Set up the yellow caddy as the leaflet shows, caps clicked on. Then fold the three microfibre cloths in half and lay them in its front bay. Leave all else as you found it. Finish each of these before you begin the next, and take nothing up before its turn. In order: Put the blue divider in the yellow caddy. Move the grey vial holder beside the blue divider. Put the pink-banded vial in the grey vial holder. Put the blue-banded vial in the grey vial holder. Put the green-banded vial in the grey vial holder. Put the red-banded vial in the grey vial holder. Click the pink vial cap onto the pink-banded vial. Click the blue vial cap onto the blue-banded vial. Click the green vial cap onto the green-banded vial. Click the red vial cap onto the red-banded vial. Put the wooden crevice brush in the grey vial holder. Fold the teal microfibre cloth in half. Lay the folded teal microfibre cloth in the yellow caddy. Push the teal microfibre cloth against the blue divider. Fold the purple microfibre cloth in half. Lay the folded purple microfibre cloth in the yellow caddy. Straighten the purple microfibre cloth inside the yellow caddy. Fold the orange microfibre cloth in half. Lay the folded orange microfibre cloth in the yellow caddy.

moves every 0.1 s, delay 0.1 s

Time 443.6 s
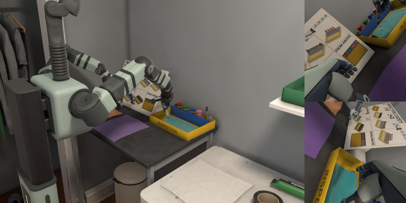C523 R520669618517599499482504598060t513490603i513589604m505536562r492534556e491582542 L463671650510599490416504446065t512500604i518422605m503422605r489421602e376588642

R509504505500487497500
R509505506500487496500
R508505506500487496500
R507508505501488497500
R506511504501490497500
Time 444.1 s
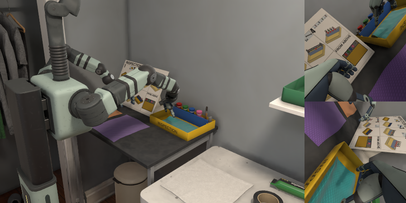C523 R526671622524597503458508591060t513490603i513589604m505536562r492534556e494593544 L463671650510599490416504446065t512500604i518422605m503422605r489421602e376588642

R504515502500493498500
R502518501500497499500
R500517499
R499514498
R499508498
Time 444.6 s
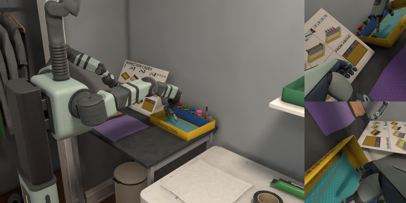C523 R528680624526596506449509586060t513490603i513589604m505536562r492534556e495606545 L463672650510599490416503446065t512500604i518422605m503422605r489421602e376588642

hold
R499499498
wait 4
R499499497
hold
hold
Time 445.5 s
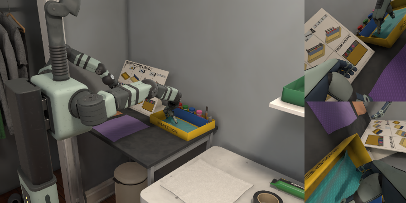C523 R528682624526596506449509586060t513490603i513589604m505536562r492534556e495608545 L463671650510599490416504446065t512500604i518422605m503422605r489421602e376588642

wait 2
R498500497
R497500496
R497500496501499500500
R497501496
R498501496
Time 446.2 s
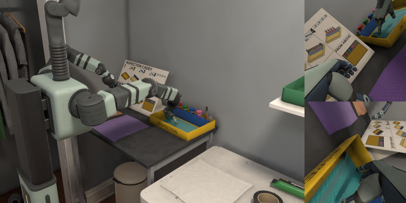C523 R527683623526596506449508585060t513490603i513589604m505536562r492534556e495607545 L463671650510599490416504446065t512500604i518422605m503422605r489421602e376588642

R498500496
R497500496
R497501496
R498501497501500500500
R498501497
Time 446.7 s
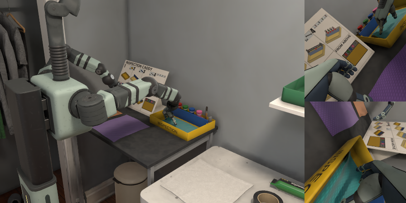C523 R527684622526596507449508585060t513490603i513589604m505536562r492534556e495606544 L463671650510599490416504446065t512500604i518422605m503422605r489421602e376588642

R498501497
R498501497
R499501498
R499502498
R499503498
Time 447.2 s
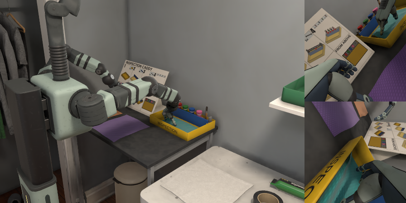C523 R526685622526596507449507585060t513490603i513589604m505536562r492534556e495605544 L463671650510599490416504446065t512500604i518422605m503422605r489421602e376588642

R499502498
R499499498
hold
hold
hold
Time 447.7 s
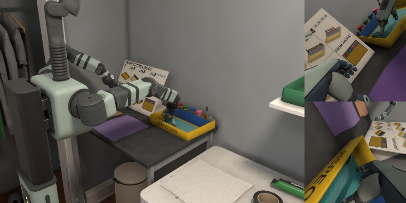C523 R526685622526596508449507585060t513490603i513589604m505536562r492534556e496606544 L463671650510599490416504446065t512500604i518422605m503422605r489421602e376588642

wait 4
R499500498
hold
hold
R499501497
R498501496
R497500495
R497500495
R497500495
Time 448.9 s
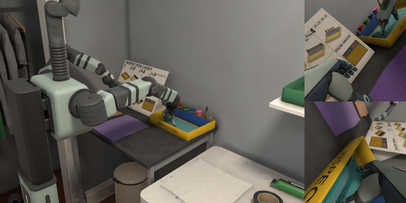C523 R526686621526596508449507586061t513490603i512590603m505536562r492534556e496605544 L463671650510599490416504446065t512500604i518422605m503422605r489421602e376588642

R497500495i502499501
R497500494
R497500495i502498501
R497500495
R497500495i502498501
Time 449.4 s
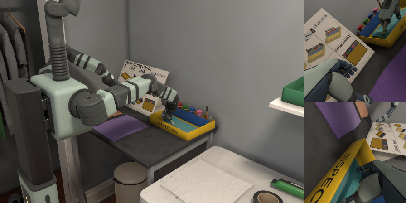C523 R524686619526596508449507586060t513490603i512590604m505536562r492534556e495602544 L463671650510599490416504446065t512500604i518422605m503422605r489421602e376588642

R498500495
hold
Ri502498501
Ri502498501
hold
Ri502498501
R499501498
R500501498i502498501
R502501498
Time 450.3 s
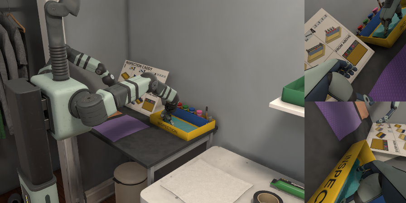C523 R524686618526596508449507586060t513490603i513589604m505536562r492534556e495600544 L463671650510599490416504446065t512500604i518422605m503422605r489421602e376588642

R504501499
R505501499
R505501499
R505501499
R505501499i499497501
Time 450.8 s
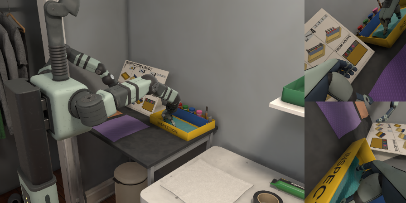C523 R525686619525596508448507585061t513490603i515590604m505536562r492534556e496603544 L462671650511599490416504446065t512500604i518422605m503422605r489421602e376588642

R506500498500501500500i498497501
R506500498i498496501
R506500499i498496501
hold
hold
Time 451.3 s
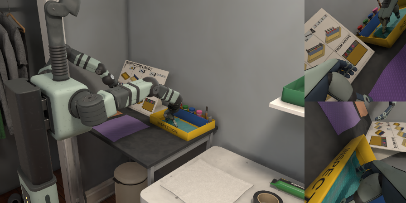C523 R528686619525596508449506586060t513490603i513588604m505536562r492534556e497605543 L463671650510599490416503446065t512500604i518422605m503422605r489421602e376588642

hold
Ri499499500
Ri500499500
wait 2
Ri500499500
hold
R500500498
Ri500497501
Ri501496501
Ri501494502
Ri501493502
Ri501493502
Ri501492502
Ri501492502
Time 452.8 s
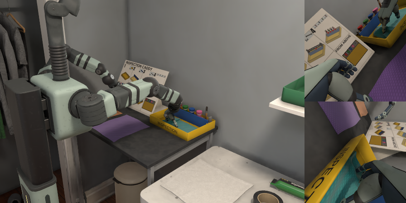C523 R528686619525596508449506586058t513490603i513585605m505536562r492534556e497605543 L462671650511599490416504446065t512500604i518422605m503422605r489421602e376588642

Ri501492502
hold
Ri501493501
hold
Ri501494501
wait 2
Ri501495501
hold
R500499498500500500500
R500499498499500500500
R500497497i501496501
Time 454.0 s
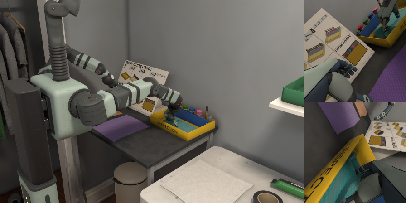C523 R528685619525596509449506586055t513489603i513578606m505536562r492534556e497605543 L463671650510599490416504446065t512500604i518422605m503422605r489421602e376588642

R499495498499500499500
R499494500i500499500
R499494503i499509498
R500495505500501500500i499513497
R500498506
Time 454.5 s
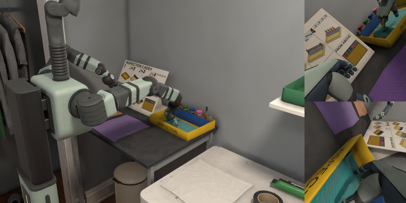C523 R528683620526596507449507586056t513489603i513580606m505536562r492534556e497604543 L463671650510599490416504446065t512500604i518422605m503422605r489421602e376588642

R500499507
R499499507i500502499
R499501506i500501500
R499503503
R499503499
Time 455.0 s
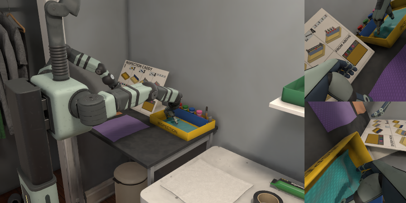C523 R529684625526596507450508586060t513490603i513589604m505536562r492534556e495611545 L463671650510599490416504446065t512500604i518422605m503422605r489421602e376588642

R499503498
hold
hold
hold
R498500497
hold
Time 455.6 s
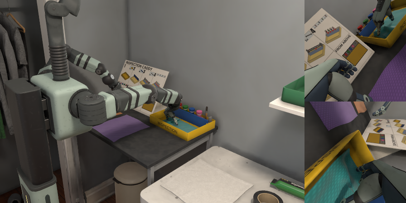C523 R529685625526596507450507586060t513490603i513589604m505536562r492534556e495614545 L463671650510599490416504446065t512500604i518422605m503422605r489421602e376588642

R499500497
R499500498
R499501498
R498501497
hold
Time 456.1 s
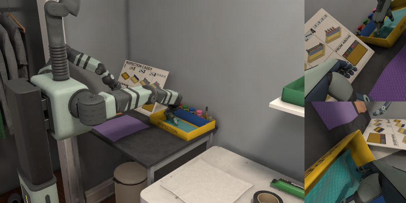C523 R529686625526596507450507586060t513490603i513589604m505536562r492534556e495615545 L463671650511599490416504446065t512500604i518422605m503422605r489421602e376588642

R499501497
R498501497
R497500496
R496500495i501500500
R496500495
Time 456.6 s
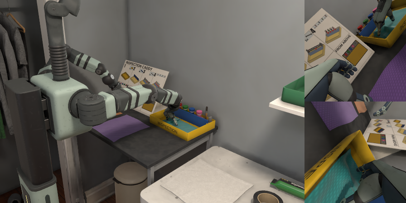C523 R528686625526596507450507586060t513490603i512589604m505536562r492534556e495614545 L463671650510599490416503446065t512500604i518422605m503422605r489421602e376588642

R495500495
R495500494
R495500494i503501500
R496500494
R496500495
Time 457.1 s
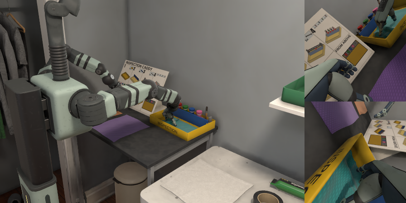C523 R527686623526596507450507586060t513490603i511588604m505536562r492534556e495609545 L463671650510599490416504446065t512500604i518422605m503422605r489421602e376588642

R496500495i503501500
R495501495i503501500
R495500495
Ri504500500
R498500497
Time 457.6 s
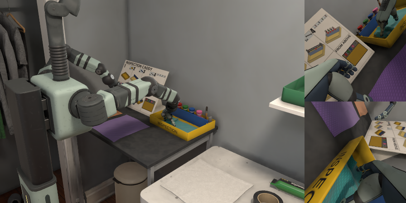C523 R525686622526596507450507586061t513490603i513590603m505536562r492534556e495605545 L463671650510599490416504446065t512500604i518422605m503422605r489421602e376588642

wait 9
Ri502501499
hold
hold
Ri502502499
hold
hold
hold
hold
Ri501502499
hold
Ri501503498
hold
Ri502504498
Ri502504498
Ri502504498
Ri502504498
Ri502504498
Ri502504498
Ri502505497
hold
hold
hold
hold
R498500497
R497500496i501505497
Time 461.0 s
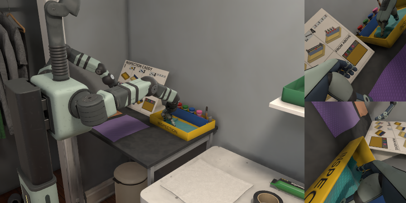C523 R525686622526596507450507586061t513490603i513590603m505536562r492534556e495605545 L463671650510599490416504446065t512500604i518422605m503422605r489421602e376588642

R496500496i501504498
R496500495
R496500495i502503498
R497499495i502502498
R497500495
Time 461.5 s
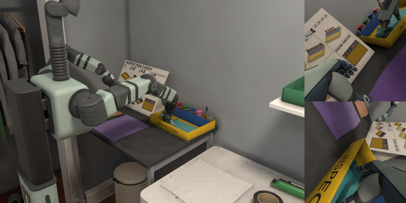C523 R524686620526596507450507586062t513490603i512592602m505536562r492534556e495602545 L463671650510599490416504446065t512500604i518422605m503422605r489421602e376588642

R497500495i502502499
R497500495i502501499
hold
Ri502501499
Ri502501499
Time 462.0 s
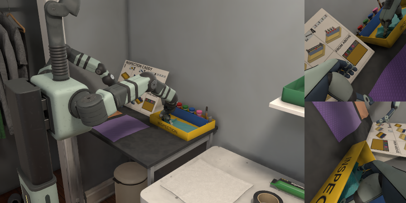C523 R522686619526596507450507586062t513489603i513592603m505536562r492534556e494600545 L463671650511599490416504446065t512500604i518422605m503422605r489421602e376588642

R500499498500500500500i502501499
Ri502500499
R500498499
R500495499499499499500
R501493499
R502492501i499501499
R503493503i498501500
R504496505i498501500
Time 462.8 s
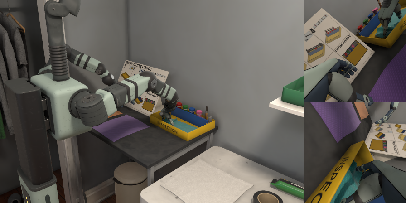C523 R523684619526596507449508586060t513489603i514589604m505536562r492534556e494599545 L463671650510599490416503446065t512500604i518422605m503422605r489421602e376588642

R505498507
R506499507
R506499507
R504500505
R503501503
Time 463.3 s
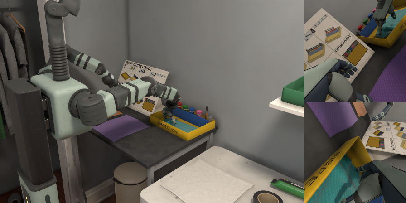C523 R526683624526596506449508586060t513489603i513588604m505536562r492534556e495607545 L463671650510599490416504446065t512500604i518422605m503422605r489421602e376588642

R501501501
R500502499
R499502498
hold
hold
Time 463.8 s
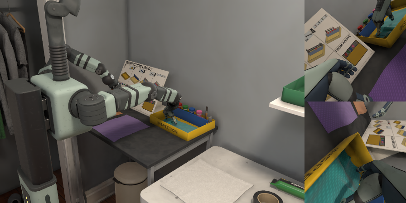C523 R527684625526596506449508586060t513489603i513588604m505536562r492534556e494612545 L463671650510599490416504446065t512500604i518422605m503422605r489421602e376588642

hold
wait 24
R497499497501503499500
R495499497501507498500
R495498497500509497500
R495499497500509497500
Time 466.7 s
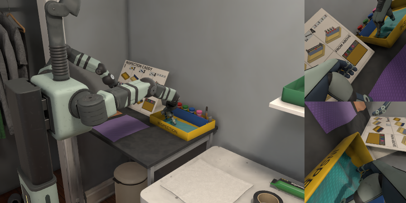C523 R526684625528596505455508589060t513489603i513588604m505536562r492534556e494607546 L463671650510599490416503446065t512500604i518422605m503422605r489421602e376588642

R496500497500509497500
R496500497500509497500
R496499497501509498500
R495499497501509498500
R495500497500509497500
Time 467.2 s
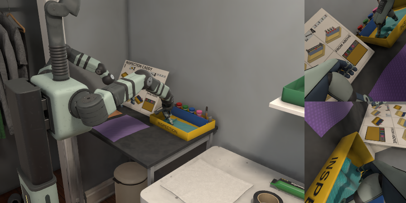C523 R524685624533594500472510595060t513489603i513588604m505536562r492534556e489599549 L463671650510599490416503446065t512500604i518422605m503422605r489421602e376588642

R496500498500508497500
hold
R499499498
hold
hold
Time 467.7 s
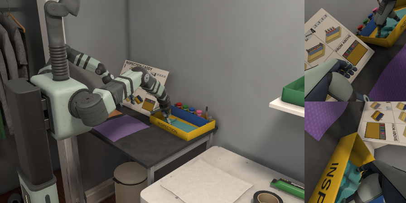C523 R523685624536593497481510598060t513489603i513588604m505536562r492534556e486595551 L463671650510599490416504446065t512500604i518422605m503422605r489421602e376588642

hold
hold
R499499499500501500500
R499499500
hold
hold
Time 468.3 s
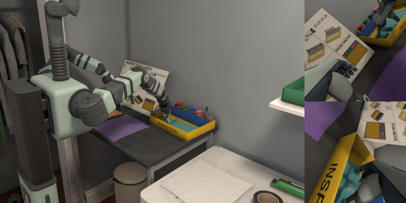C523 R523685624536593497481510598060t513489603i513588604m505536562r492534556e485596551 L463671650510599490416504446065t512500604i518422605m503422605r489421602e376588642

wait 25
R500500498
hold
R500501498
hold
R499501498
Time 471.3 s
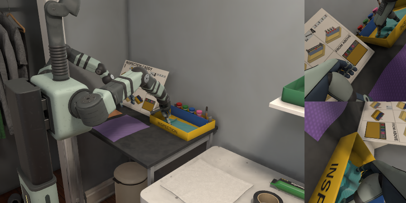C523 R523685624536593497481510598060t513489603i512588604m505536562r492534556e485596551 L463671650511599490416504446065t512500604i518422605m503422605r489421602e376588642

R500501499
R502501501
R503501502i501502499
R504500502i501503499
R504500501
R505501501
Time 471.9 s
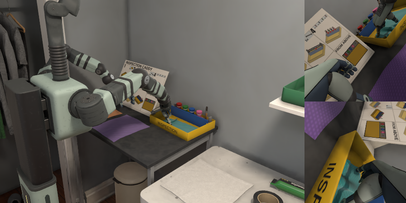C523 R524685625536593497481510598059t513489603i513587605m505536562r492534556e486598551 L462671650511599490416504446065t512500604i518422605m503422605r489421602e376588642

R504501502i500503499
R504500502i500503499
R504500502
R504500502
R504500502i499502499
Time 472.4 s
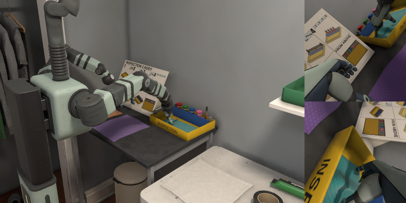C523 R526686627536593497481510598061t513489603i514590604m505536562r492534556e487601551 L463671650510599490416504446065t512500604i518422605m503422605r489421602e376588642

R504500502
R504500501
R504500501i499501499
R504500502
R503500502
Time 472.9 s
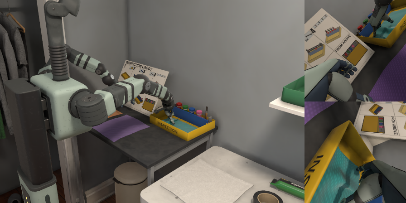C523 R528686629536593497481510598061t513489603i513590604m505536562r492534556e487605551 L462671650511599490416504446065t512500604i518422605m503422605r489421602e376588642

R503500501
R504500501
R503500501
R502500499
Ri500504498
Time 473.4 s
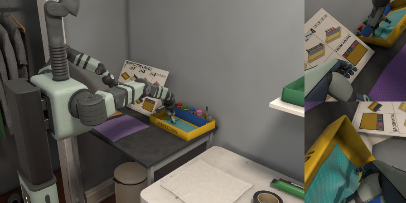C523 R530685631536593497481510598059t513489603i513587604m505536562r492534556e487610551 L463671650511599490416504446065t512500604i518422605m503422605r489421602e376588642

Ri500505498
hold
R499499498500500500500
R499498498
R499497498i500504498
R500495497
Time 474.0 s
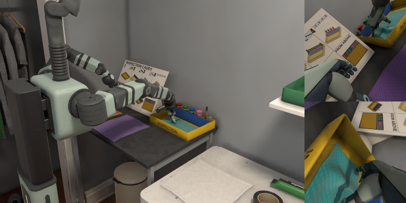C523 R531685631536593497481510598060t513489603i512589604m505536562r492534556e488610551 L463672650510599490416503446065t512500604i518422605m503422605r489421602e376588642

R501494496
R503495494501501501500i500501500
R504497493
R506498492500500500500i501500500
R505499492i500499500
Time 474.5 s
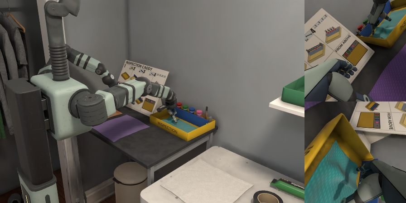C523 R532684629535594498482509598061t513489603i513590604m505536562r492534556e489607550 L463671650511599490416504446065t512500604i518422605m503422605r489421602e376588642

R503501494
R501502496
R500503497
hold
R499500497
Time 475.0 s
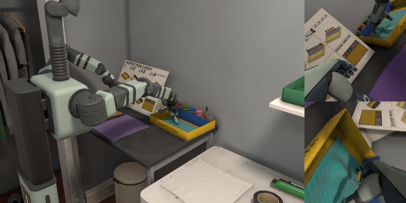C523 R534685628535594497481510598060t513489603i513589604m505536562r492534556e490608549 L463671650510599490416504446065t512500604i518422605m503422605r489421602e376588642

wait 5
R499500497
hold
hold
hold
Ri501500500
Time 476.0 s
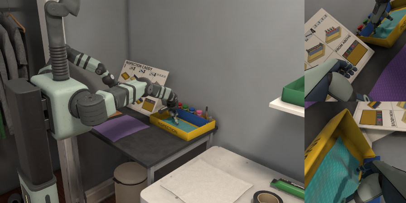C523 R534685628535594497481510598061t513489603i513589603m505536562r492534556e490608549 L463671650510599490416504446065t512500604i518422605m503422605r489421602e376588642

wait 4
Ri500499500
Ri500497501
Ri500496501
Ri501495502
Ri501494502
Ri501494502
Ri500494501
hold
